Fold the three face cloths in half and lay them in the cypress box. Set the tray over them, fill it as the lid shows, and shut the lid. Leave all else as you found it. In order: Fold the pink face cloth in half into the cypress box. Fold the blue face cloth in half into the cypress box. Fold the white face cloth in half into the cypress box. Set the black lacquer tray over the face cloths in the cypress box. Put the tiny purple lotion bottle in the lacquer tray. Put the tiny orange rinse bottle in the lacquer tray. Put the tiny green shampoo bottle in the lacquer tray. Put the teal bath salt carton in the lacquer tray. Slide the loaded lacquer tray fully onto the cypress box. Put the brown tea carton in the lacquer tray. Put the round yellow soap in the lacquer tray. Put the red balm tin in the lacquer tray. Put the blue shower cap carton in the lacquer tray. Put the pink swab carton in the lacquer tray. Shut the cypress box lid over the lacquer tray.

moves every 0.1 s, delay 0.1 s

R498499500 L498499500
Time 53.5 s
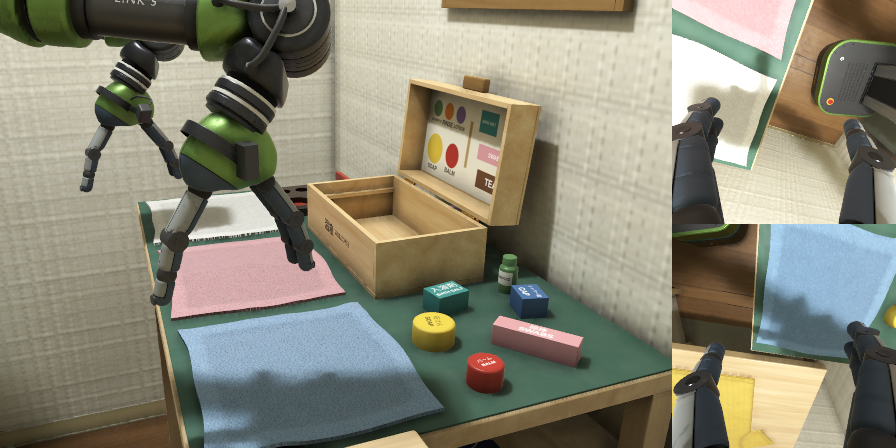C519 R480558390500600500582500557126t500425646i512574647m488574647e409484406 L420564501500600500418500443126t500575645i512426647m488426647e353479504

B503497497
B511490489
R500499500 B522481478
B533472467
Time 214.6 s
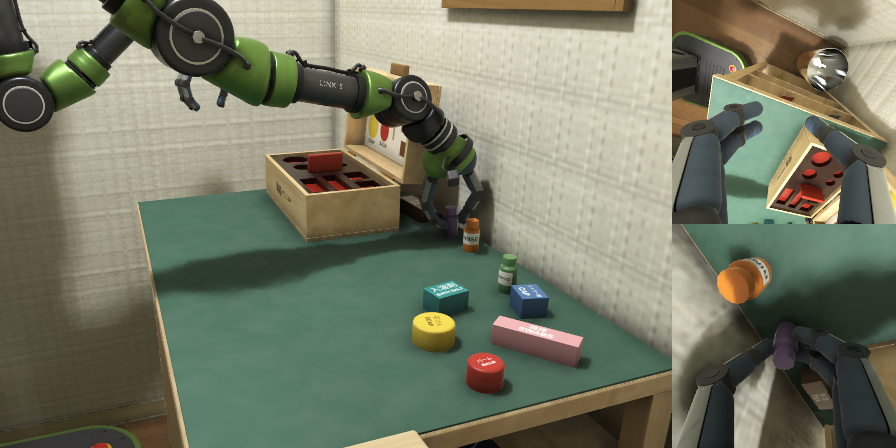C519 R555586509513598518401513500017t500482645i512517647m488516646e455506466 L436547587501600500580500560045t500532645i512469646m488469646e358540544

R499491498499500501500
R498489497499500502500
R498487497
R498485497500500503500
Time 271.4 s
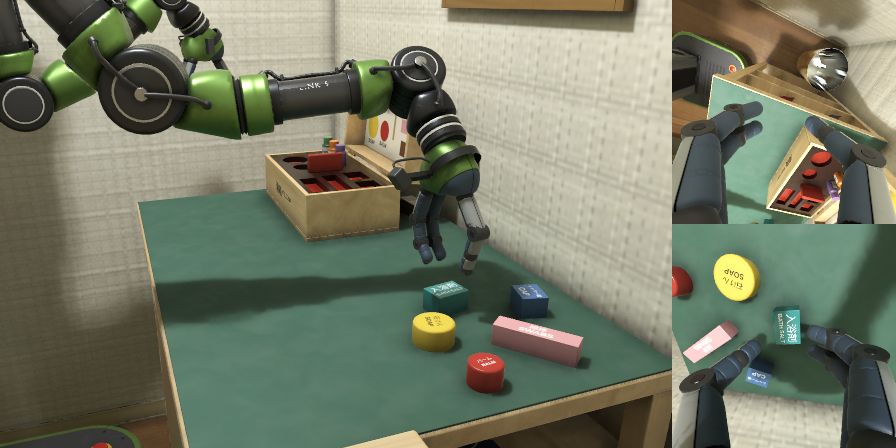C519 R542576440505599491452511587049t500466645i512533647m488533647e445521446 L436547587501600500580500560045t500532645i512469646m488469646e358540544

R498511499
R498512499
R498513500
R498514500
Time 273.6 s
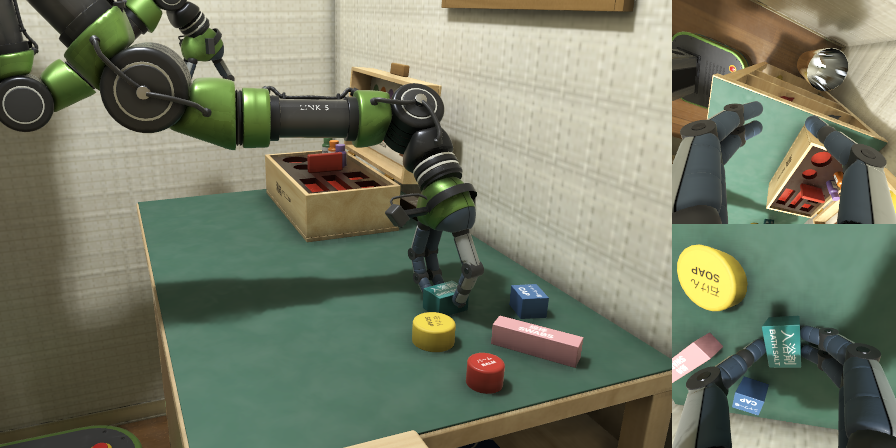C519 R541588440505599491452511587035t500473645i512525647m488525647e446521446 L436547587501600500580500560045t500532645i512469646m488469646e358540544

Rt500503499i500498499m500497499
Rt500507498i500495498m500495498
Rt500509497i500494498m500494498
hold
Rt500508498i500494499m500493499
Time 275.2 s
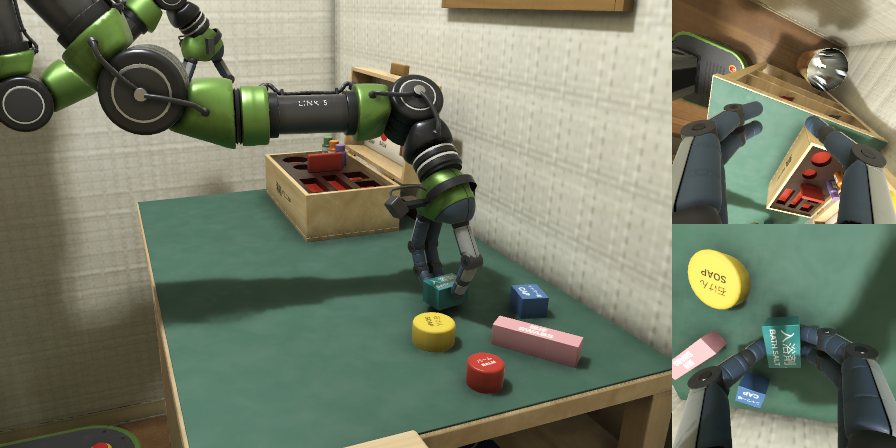C519 R541583441505599491452511587032t500475645i512524647m488523646e445521446 L436547587501600500580500560045t500532645i512469646m488469646e358540544

R497480506500496500500
R495480509500493500500
R493480514500491500500
R492480518500490500500
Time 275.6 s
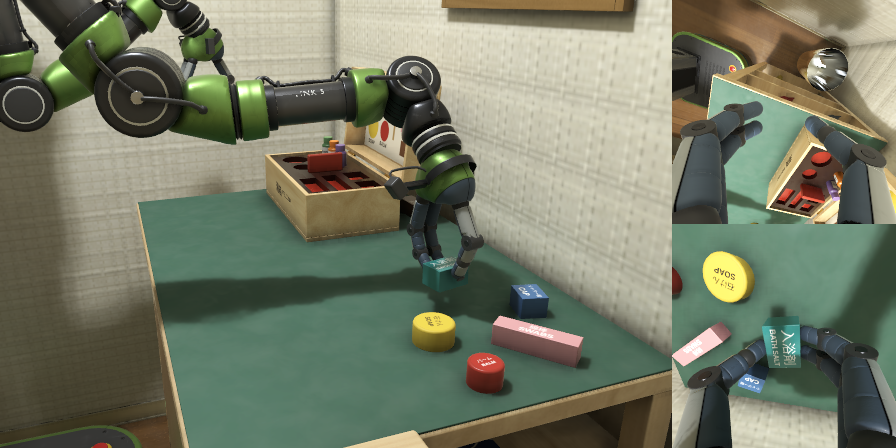C519 R541578442505599491449511585032t500475645i512524647m488523646e443522447 L436547587501600500580500560045t500532645i512469646m488469646e358540544

R491480524500489500500
R489480527500489500500
R488481531500488500500
R487482534500488500500
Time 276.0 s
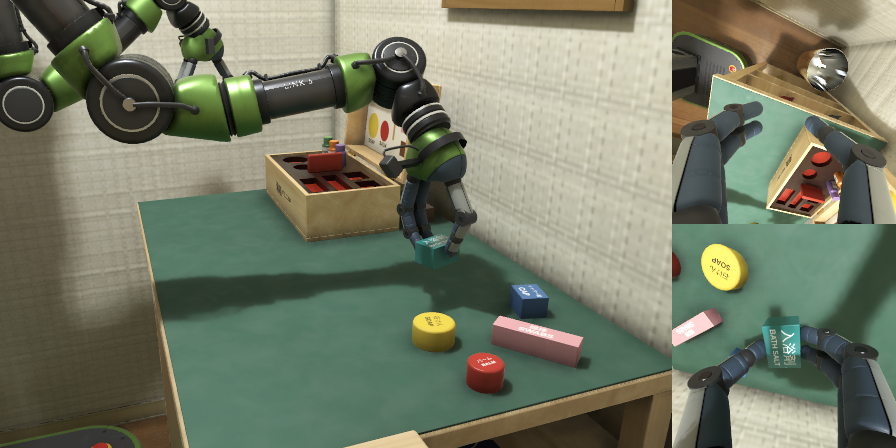C519 R538572448506599491440511579032t500475645i512524647m488523646e440525448 L436547587501600500580500560045t500532645i512469646m488469646e358540544

R486483535500488500500
R486485536501487500500
R486486535501486500500
R486487534500484500500
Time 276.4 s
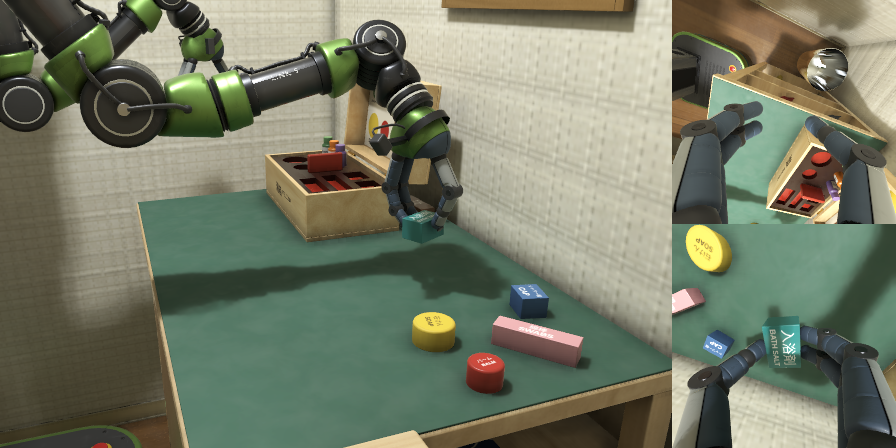C519 R534567459507599492430511570032t500475645i512524647m488523646e436526451 L436547587501600500580500560045t500532645i512469646m488469646e358540544

R486488535500483500500
R486488535500482500500
R486488536500481500500
R486489537500481500500
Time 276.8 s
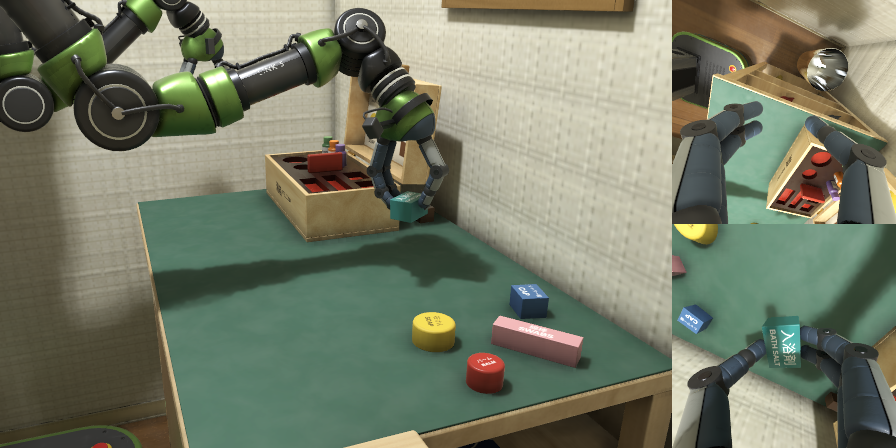C519 R531564470509599494419511557032t500475645i512524647m488523646e432528453 L436547587501600500580500560045t500532645i512469646m488469646e358540544

R486490537500481500500
R486490538501480500500
R486491538501480500500
R485491539501480500500
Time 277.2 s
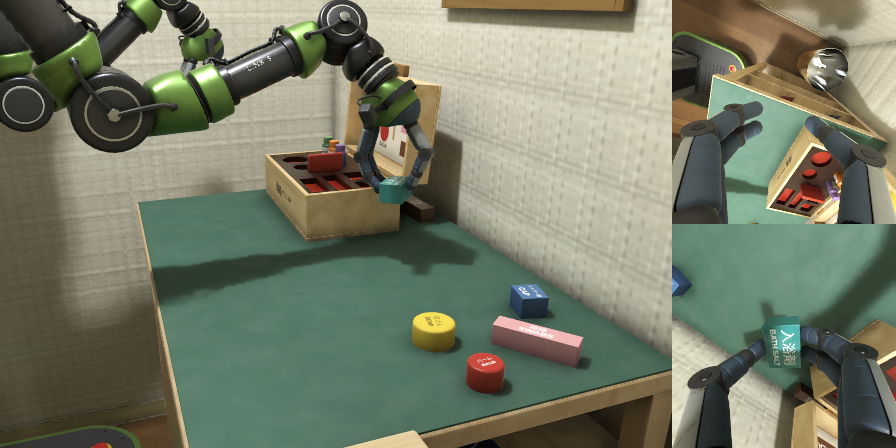C519 R527561481510599495409511540032t500475645i512524647m488523646e429529456 L436547587501600500580500560045t500532645i512469646m488469646e358540544

R485493538500481500500
R486494538500481500500
R486496538500482500500
R486498538500483500500
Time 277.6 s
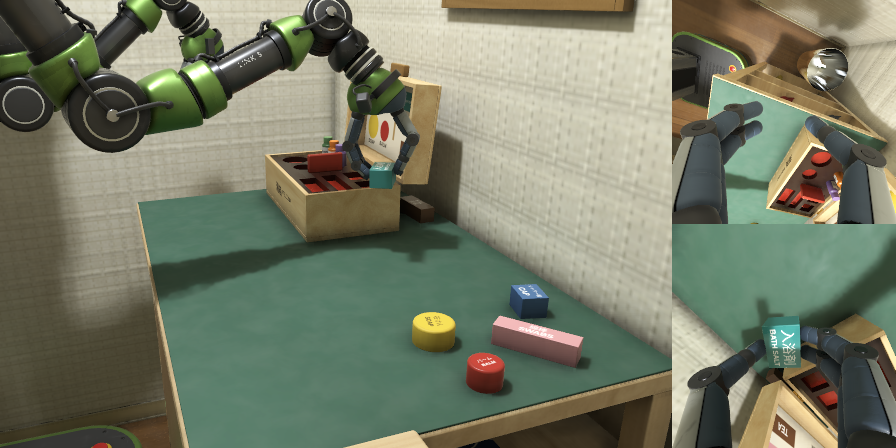C519 R523558493510599497403511520032t500475645i512524647m488523646e427530458 L436547587501600500580500560045t500532645i512469646m488469646e358540544

R487498538501484500500i500493498
R488499538501485500500
R489499538501487500500
R490499537500487500500
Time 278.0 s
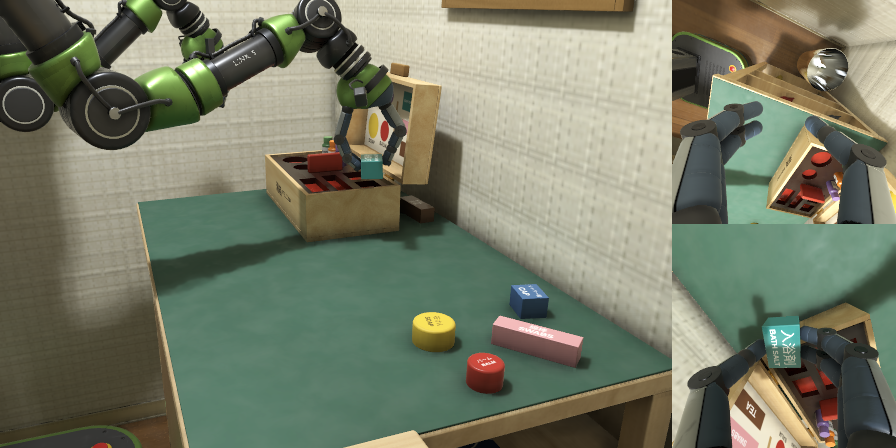C519 R519558505510599499401511502031t500475645i512523647m488523646e426529461 L436547587501600500580500560045t500532645i512469646m488469646e358540544

R491499537500488500500
R492499536500488500500
R492499535501489500500
R493499533501489500500
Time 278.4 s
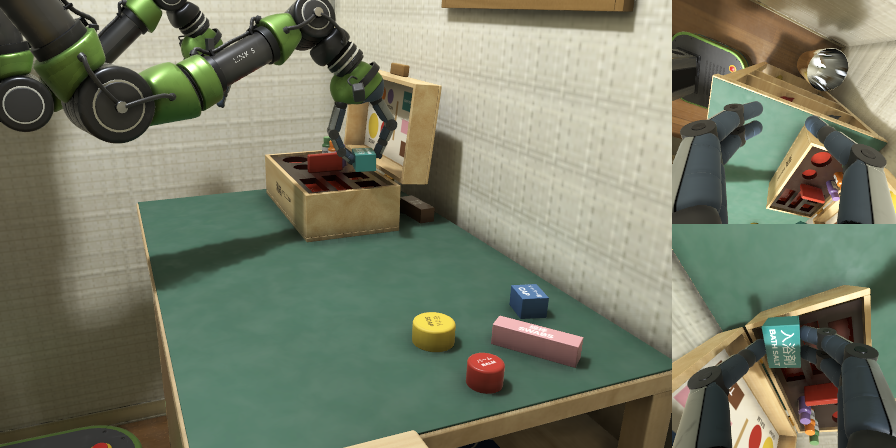C519 R516558517510599501401510489031t500475645i512523646m488523646e426528465 L436547587501600500580500560045t500532645i512469646m488469646e358540544

R494499531501489500500
R495500530500490500500
R496501529500491501500
R497503529499492501500
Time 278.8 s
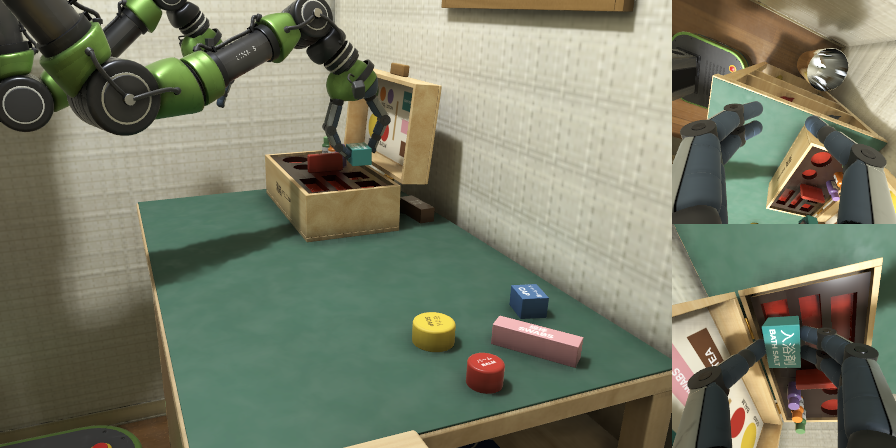C519 R514558527510599502403510478031t500475645i512523646m488523646e427526469 L436547587501600500580500560045t500532645i512469646m488469646e358540544

R498507526499493502500
R498510523499493501500
R499512516499495501500
R500513509
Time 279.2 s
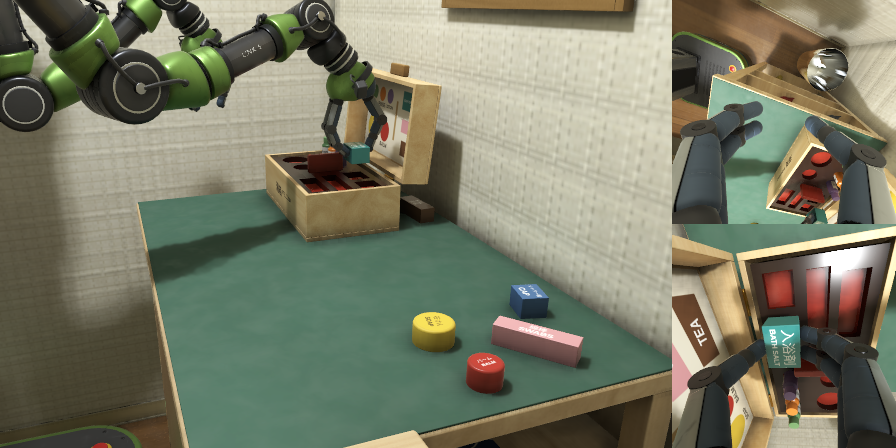C519 R514560536508600502405508470031t500475645i512523646m488523646e429523473 L436547587501600500580500560045t500532645i512469646m488469646e358540544

R501514504
R501515501
R500511500
hold
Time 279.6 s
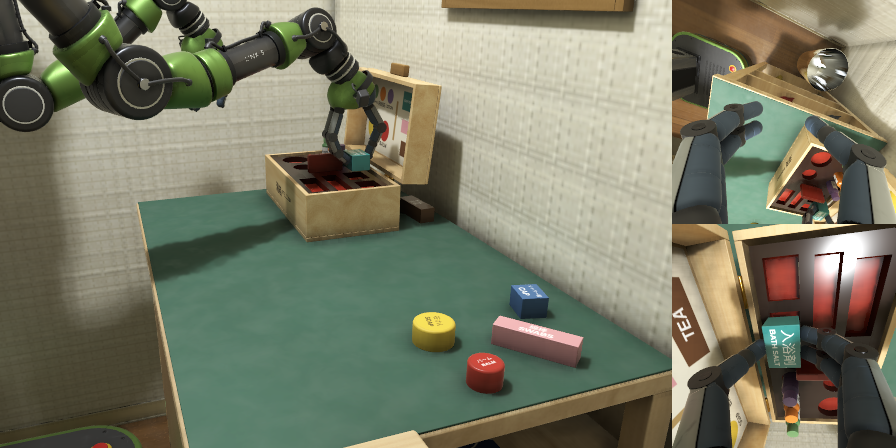C519 R514565539508600501406508467031t500475645i512523646m488523646e430522474 L436547587501600500580500560045t500532645i512469646m488469646e358540544

hold
hold
hold
hold
hold
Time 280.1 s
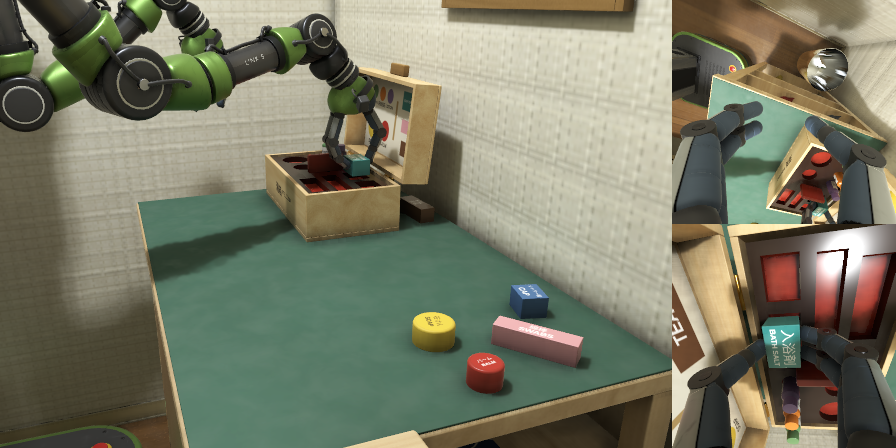C519 R514566539508600501406508467031t500475645i512523646m488523646e430522474 L436547587501600500580500560045t500532645i512469646m488469646e358540544

hold
R500499498
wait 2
R499500499
R498501499500500499500
R498502499
R498502498
